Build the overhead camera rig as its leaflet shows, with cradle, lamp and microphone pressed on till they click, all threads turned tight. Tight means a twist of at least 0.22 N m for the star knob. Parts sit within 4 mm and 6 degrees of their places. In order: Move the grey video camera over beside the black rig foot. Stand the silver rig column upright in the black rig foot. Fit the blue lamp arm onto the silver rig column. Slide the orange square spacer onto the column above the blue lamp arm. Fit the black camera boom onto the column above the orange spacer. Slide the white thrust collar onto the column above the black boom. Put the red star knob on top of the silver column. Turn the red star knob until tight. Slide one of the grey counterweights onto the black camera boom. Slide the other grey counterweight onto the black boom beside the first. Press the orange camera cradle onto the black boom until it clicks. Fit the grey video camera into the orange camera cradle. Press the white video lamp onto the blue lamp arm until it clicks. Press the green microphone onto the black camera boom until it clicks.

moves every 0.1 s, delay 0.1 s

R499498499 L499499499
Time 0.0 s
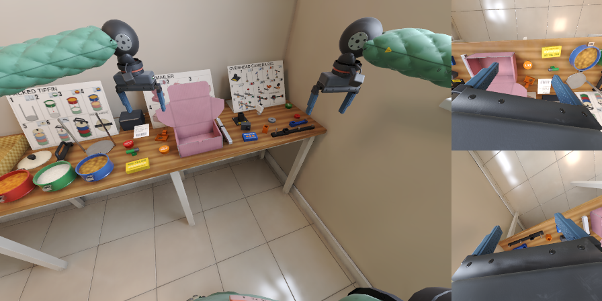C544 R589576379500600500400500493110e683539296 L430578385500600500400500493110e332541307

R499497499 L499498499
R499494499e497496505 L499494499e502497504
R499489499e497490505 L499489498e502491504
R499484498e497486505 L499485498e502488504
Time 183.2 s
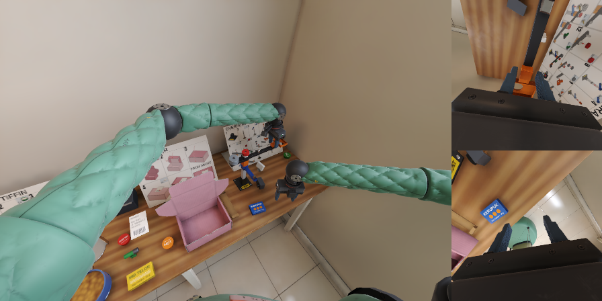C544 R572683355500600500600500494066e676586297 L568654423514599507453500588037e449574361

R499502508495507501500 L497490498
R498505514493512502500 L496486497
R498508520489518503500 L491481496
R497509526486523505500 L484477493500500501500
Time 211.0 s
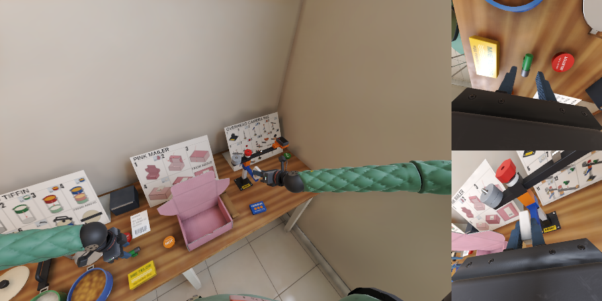C543 R540664385441550564581536546017e675578309 L397700305512599508448500585040e308568246

hold
hold
R501505500
R501503500
R500500501499501499500
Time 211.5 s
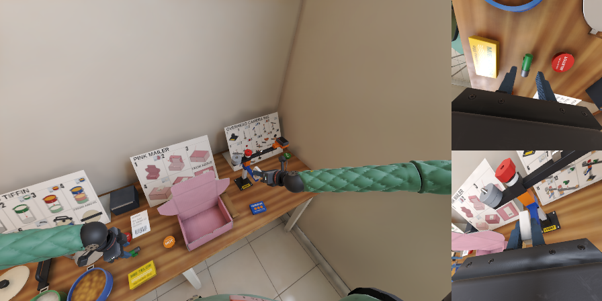C543 R540664385442550564581536546017e675577309 L397700306512599508448500585040e308568246

R500498502498501499500
R500496502498500500500
R500495501499500500500
R500495500
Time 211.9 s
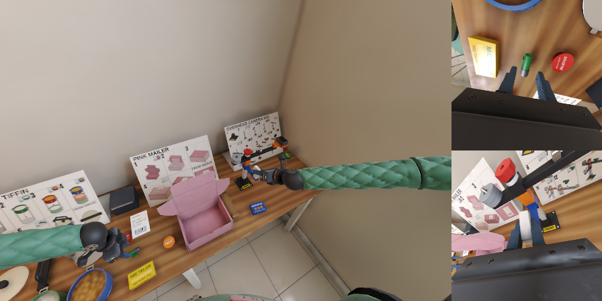C543 R539664385442553563582536545017e675575310 L397700305512599507448500585040e308568245

hold
hold
hold
hold
R501497499
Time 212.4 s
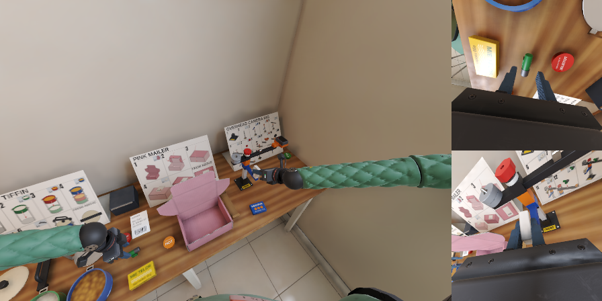C544 R539663385443553562582536544017e674574311 L397700305512599507448500585040e308568244

R501499499500500501517
hold
hold
hold
L501499500
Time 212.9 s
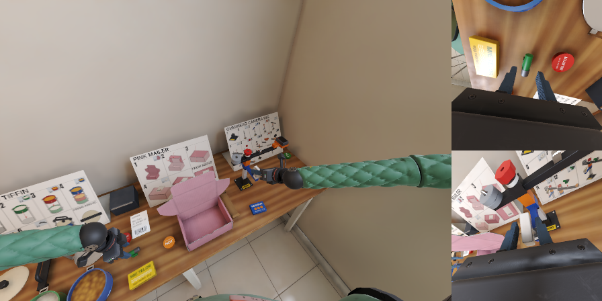C543 R539663386442553562582537544034e674574311 L397700305512599508448500585040e308568245

hold
R500499499
hold
hold
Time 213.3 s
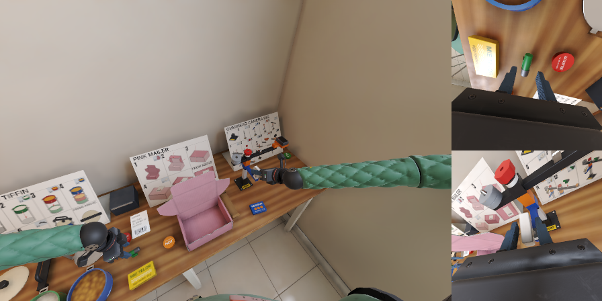C543 R539663386442553562582537544034e674574311 L397700305512599507448500585040e308568245

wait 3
L501500499
L501502499
L502506500
L502511500
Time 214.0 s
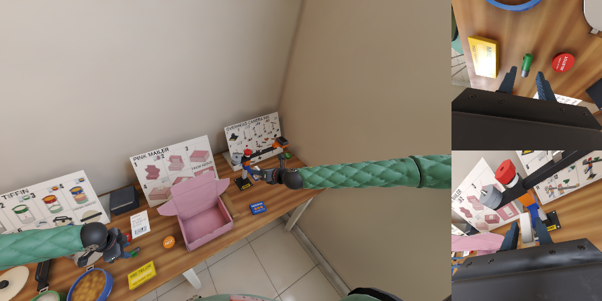C543 R539663386442553562582537544034e674574311 L397700305512599507448500585040e308568245

L502516500
L503519500
L503518500
L503516501
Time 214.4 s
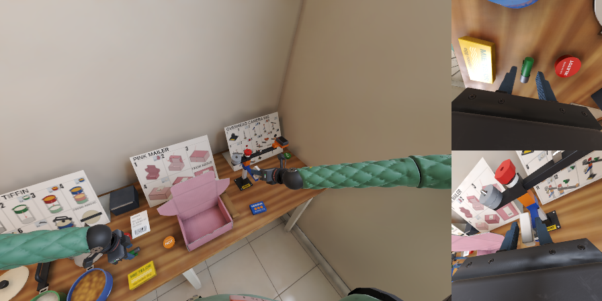C543 R539663386442553562582537544034e674574311 L398707305512599507448500585040e309572250

L502512500
L502508500
L501504500
hold
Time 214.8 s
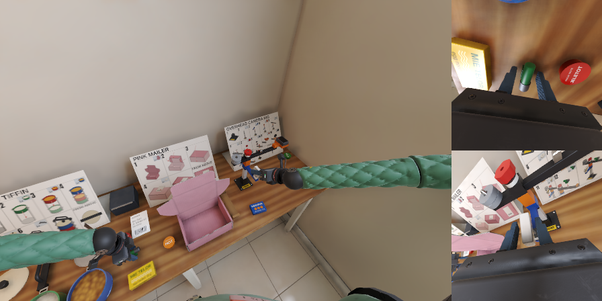C543 R539663386442553562582537544034e674574311 L399714306512599507448500585040e310575254

L501499499
L501499499500500501460
hold
L501499499500500500500
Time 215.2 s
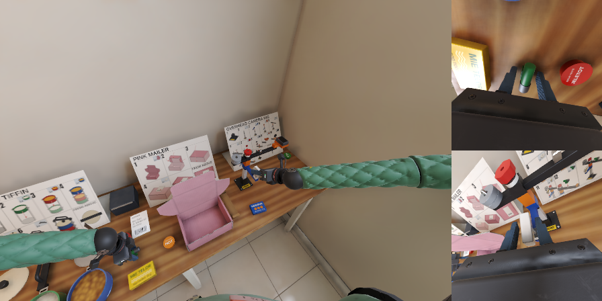C543 R539663386442553562582537544034e674574311 L399714306511599507448500585040e311576255

hold
hold
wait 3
R502498498 L500497499
R503497497 L500495499
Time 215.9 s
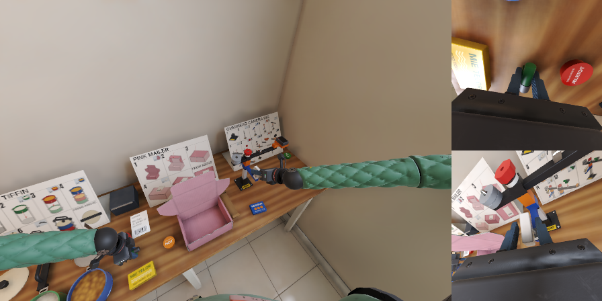C543 R539663386442553562582537544034e674574311 L399714306512599507448500585021e311576255

R506494494 L501490499
R509491490 L502483499
R513488485 L503473500
R516486483e511487485 L506466501
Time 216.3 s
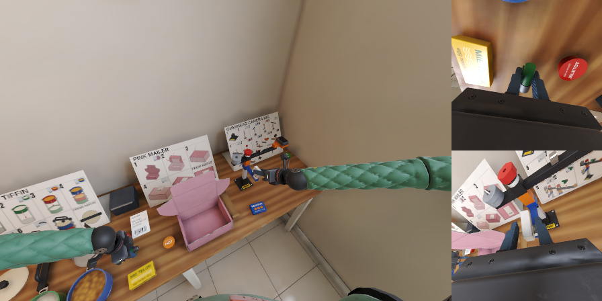C544 R542661382442553562582537544034e677573307 L399709306512599507448500585021e310574252

R519485483 L513462503
R523485486 L522459506
R529489490 L532460510500501500500e504497521
R535492497 L541463513
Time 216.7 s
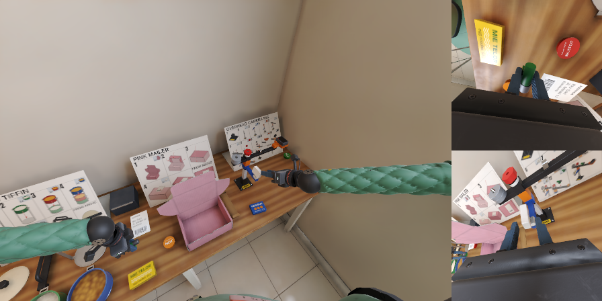C543 R551655377442553562582537544034e683567298 L406692308511599507448500585021e309570249

R540496503 L548467516
R543498508 L552471516
R544500510 L554471517500501500500
R542499510 L554471517e525508564
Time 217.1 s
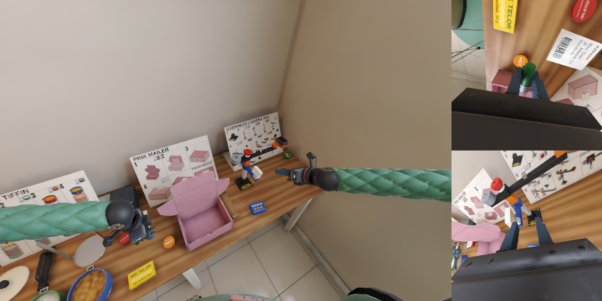C543 R568654379442553562582537544034e689563283 L427679315511599507448500586021e312572266

R534499508 L553472516500501500500e529506565
R525499506 L553472516e533505564
R516499503 L554472516e537504564
R508499501 L553471517500501500500
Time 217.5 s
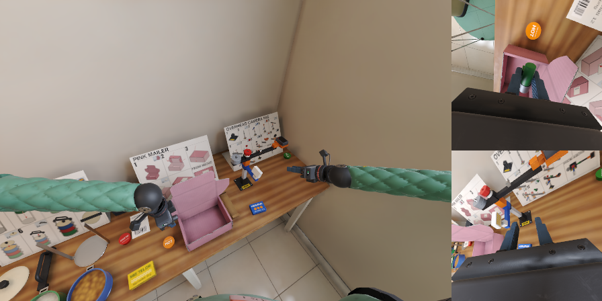C543 R581654382442553562581537545034e692560274 L450666323511599507449499586021e324575293

L552472517
L553471518
L550474519500501500500e545494551
R499497499 L548476522e547491547
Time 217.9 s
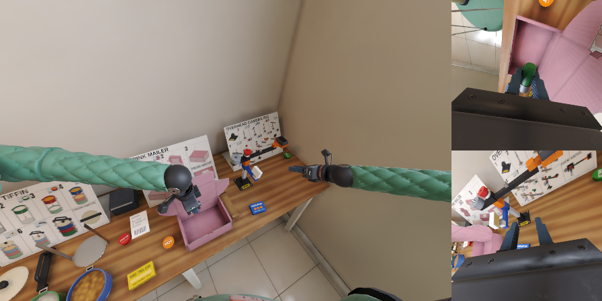C544 R582654382442553562582537544034e692559272 L473654331511599506450500587021e342576318

L546478529e545492541
L543482534e542494535
L539485540500501499500e541493530
L537487544
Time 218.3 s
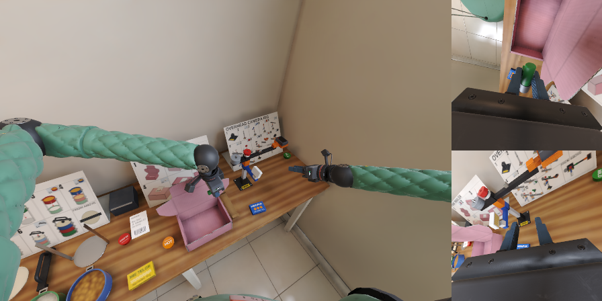C544 R582654382442553562582537544034e692559272 L491647343510599506451500587021e361572337

L536488547501501500500
L536489549
L536489548
L535489548501501500500e541496520
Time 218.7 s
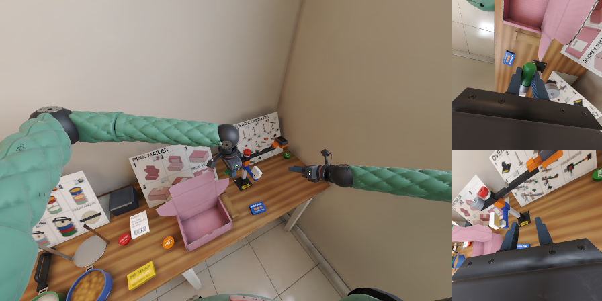C544 R582654382442553562582537544034e691559272 L510642366510599506452500588021e378569347

L535489548e543495519
L536489549e546496518
L535489548e547498516
L535489548501501499500e547499514
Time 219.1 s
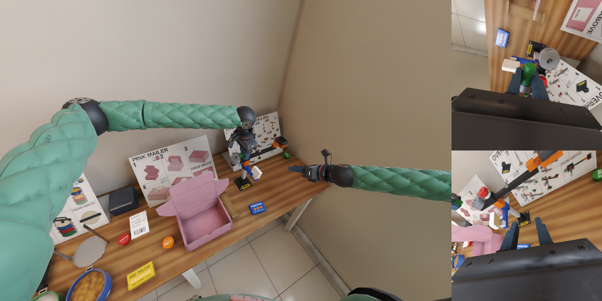C544 R582654381442553562582537544034e691559272 L526637387510599506453500588021e395566355

L535491548
L531496543
L526504537501500500500
L521512530
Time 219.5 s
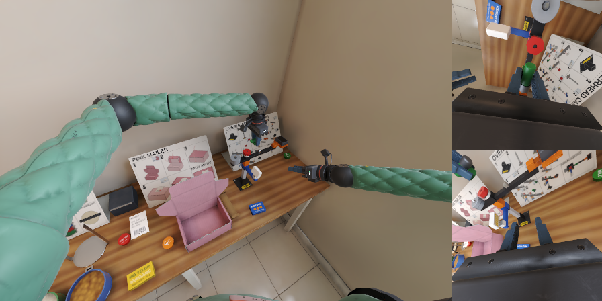C544 R581654381442553562582537544034e691559272 L540635408510599505454500589021e414566360

L514520521501501500500e534514503
L508524512e525515501
L502523505e518516500
L499519501
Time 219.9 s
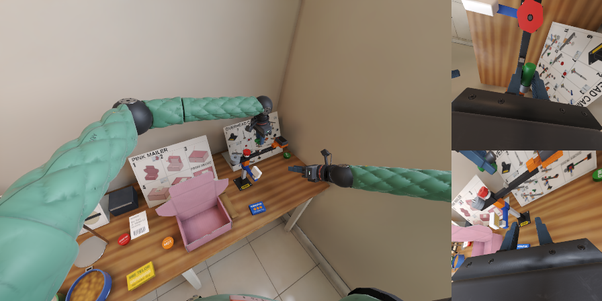C544 R581654381442553562582537544034e691559272 L546644416510599506455499589021e425570361

L499511499
L499505498
hold
hold
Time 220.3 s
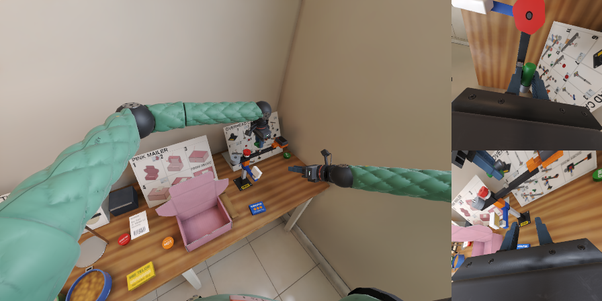C544 R581654381442553562582537544034e691559272 L547649416510599506455499589021e426573361

L499499499
hold
hold
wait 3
R498497498 L498497498
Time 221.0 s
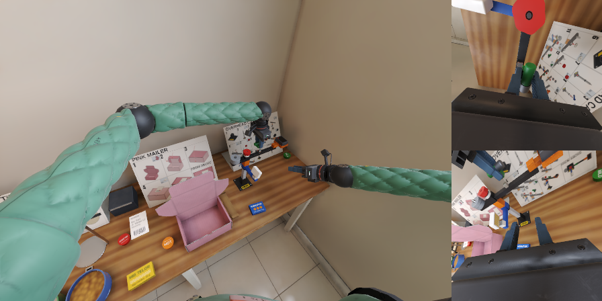C544 R581654381442553562582537544034e691559272 L547649417510599506455499589021e426574361

R497497498 L497497498
hold
hold
hold
hold
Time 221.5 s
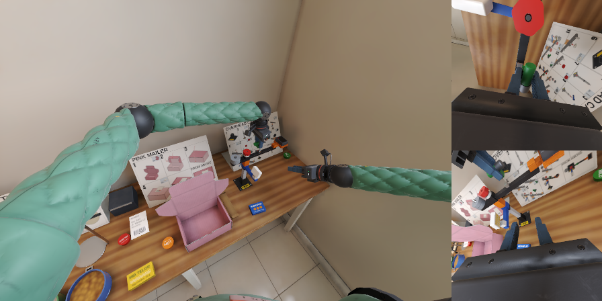C544 R581654381442553562582537544034e691559272 L546649416510599506455499589021e426573361

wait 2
L500499497
L501499495500499500500
L502501492500499499500
L503502490
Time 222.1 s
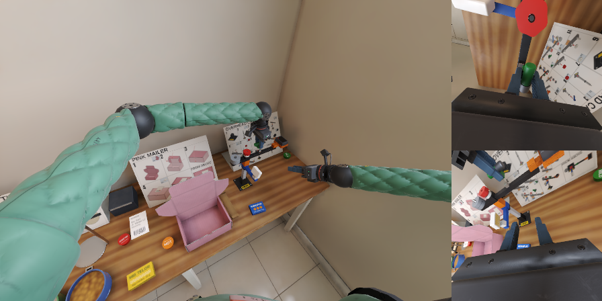C544 R581654381442553562582537544034e691559272 L547649415510599506454499589021e426574361

L502502492
L501502495500499500500
L499503497
L499503498
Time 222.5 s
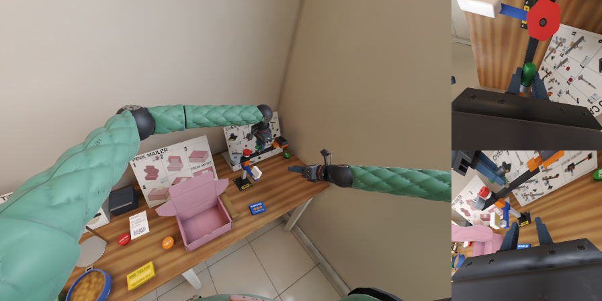C544 R581654381442553562582537544034e691559272 L548651413511599506453500588021e426575361

L499503499
L499504499
L499504498
L499504498
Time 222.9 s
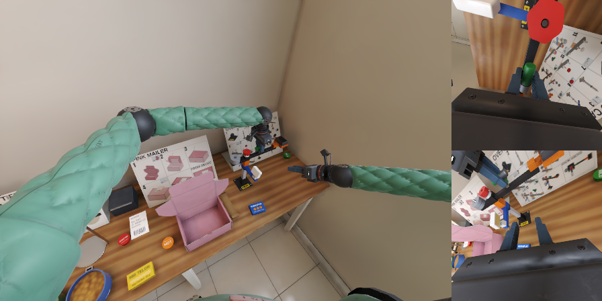C544 R581654381442553562582537544034e691559272 L548654413511599506453500588021e426577360

hold
L499500499
hold
hold
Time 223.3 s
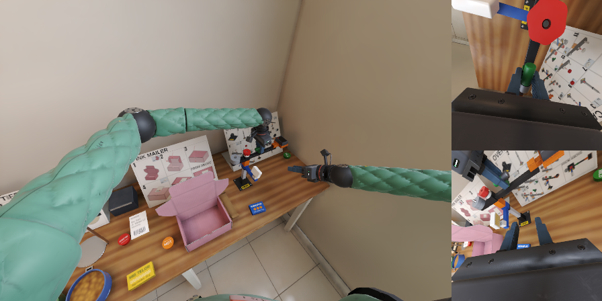C544 R581654381442553562582537544034e691559272 L548655413511599506453500588021e426577360

hold
L499499498
L499500499
L499502499
L499503499
L499504498
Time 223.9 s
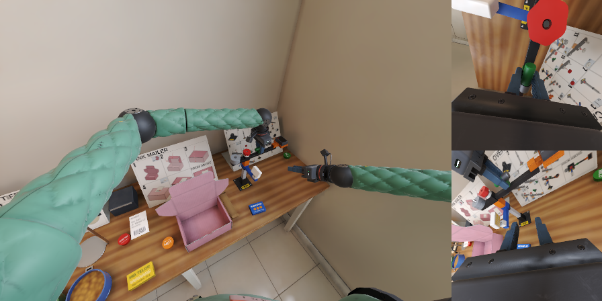C544 R581654381442553562582537544034e691559272 L548656413511599506453499588021e426578360

L499506499499500500500e511505500
L500508499
L500509499
L499509498
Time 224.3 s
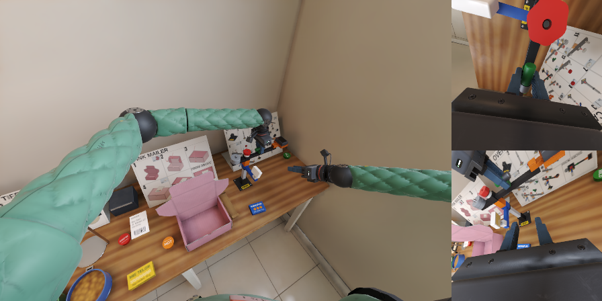C544 R581654382442553562582537544034e691559273 L548656414510599506453500588021e428578361

L499509498
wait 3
L498507498
L498504498
L497501498
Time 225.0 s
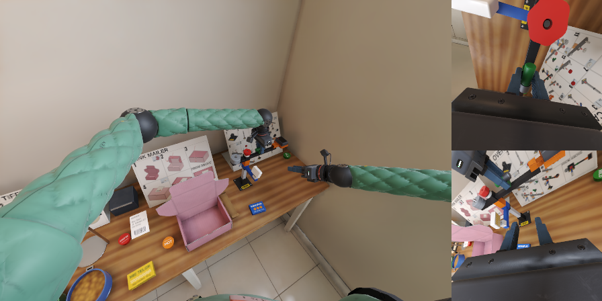C544 R581654382442553562582537544034e691559273 L549656414510599506453500588021e428578361

L497497498500500499500
L498496498
L499495498
L499495497
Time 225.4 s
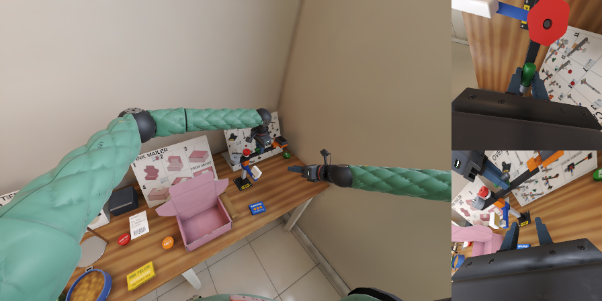C544 R581654381442553562582537544034e691559272 L548656413511599506453500588021e426578360

hold
hold
hold
L499497499
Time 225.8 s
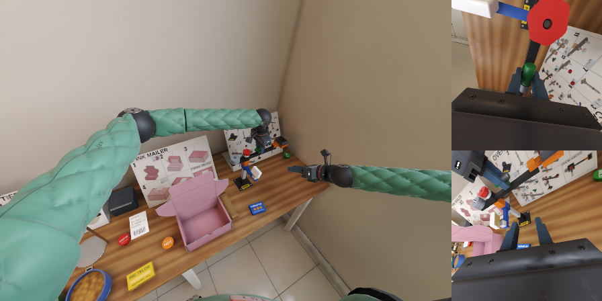C544 R581654381442553562582537544034e691559271 L548656412511599506453500588021e426578360

L499498499500500500517
hold
L499499498
hold
L499499499
hold
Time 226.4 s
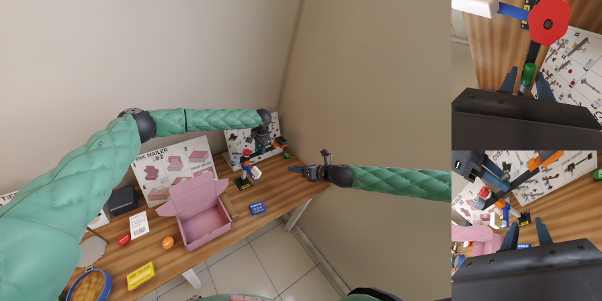C544 R581654381442553562582537544034e691559272 L548656413511599506453500588038e426578360

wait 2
L499497498
L499496498
L498492499
L498488499
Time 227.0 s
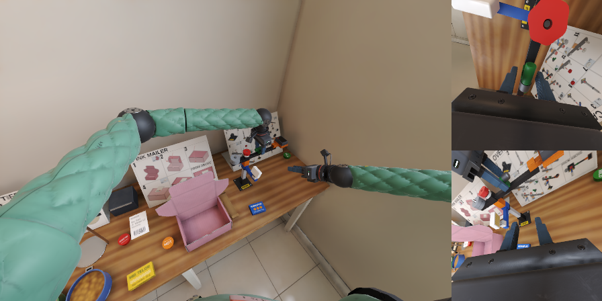C544 R581654381442553562582537544034e691559272 L548655412511599506453500588038e426577360

L498484498500498500500
L497481496500496500500e504491502
L496481494499491501500
L495482492499486502500
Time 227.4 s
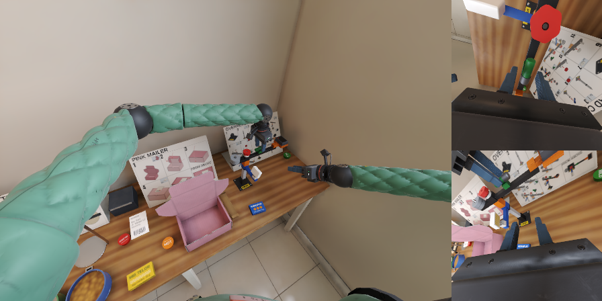C544 R581654381442553562582537544034e691559272 L547649412511599507451500587038e425574360

L494487489498480502500
L493492487497474502500
L492497485497469503500e506503500
L492500484496467503500e506503500
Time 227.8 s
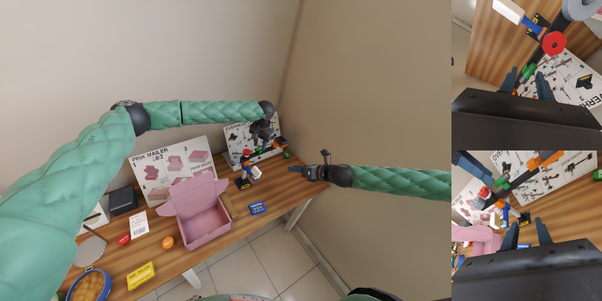C544 R581654381442553562582537544034e691559272 L545644407505600506423500564038e423571361

L493501484496469502500e506506500
L493501486497472501500e503509499
L495499488497478501500e506507500
L496500491498484501500
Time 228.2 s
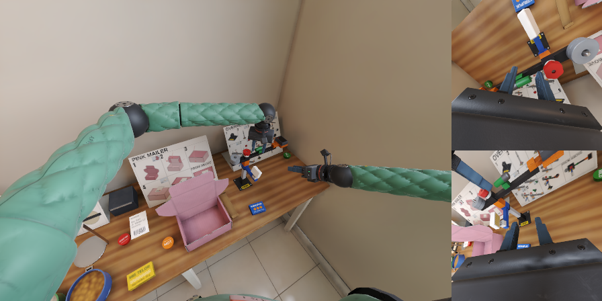C544 R581654381442553562582537544034e691559272 L542645401501600502403500524038e422572361

L498501494499491500500
L498503496499495500500
L497506498
L497508499500499500500
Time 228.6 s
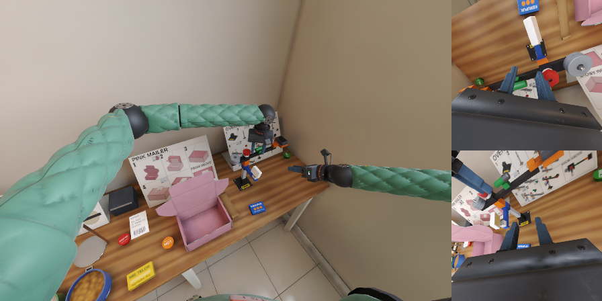C544 R581654381442553562582537544034e691559272 L541646400500600500401500512038e421573360

L495505499
L494501499
L493499499
L492498500
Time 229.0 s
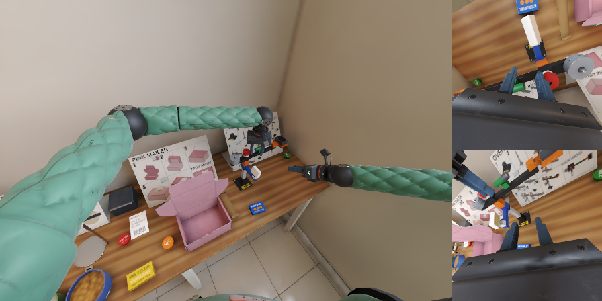C544 R581654381442553562582537544034e691559272 L540649400500600500401500512038e420575360

L492498500
L493499500
L494499499
L494499499
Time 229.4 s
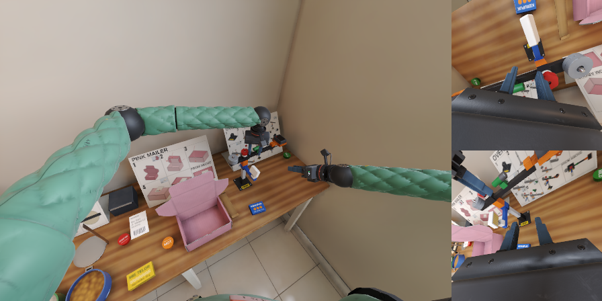C544 R581654381442553562582537544034e691559272 L537648400500600500401500512037e418575360

L496499499
L497499499
L499499499
L500499499
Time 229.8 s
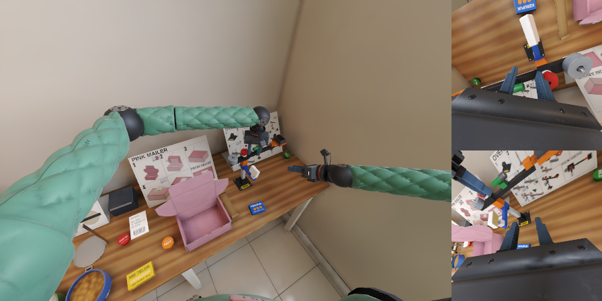C544 R580654381442553562582537544034e690559272 L537648400501600500401501512037e417575359

L500499499
L501499498
L501499498
L501499498
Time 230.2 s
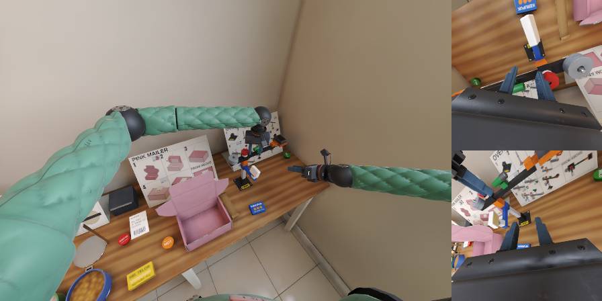C544 R581654381442553562582537544034e691559272 L538649400500600500401500512038e418575360

L501499499
L501498499
L501498498
L501498498
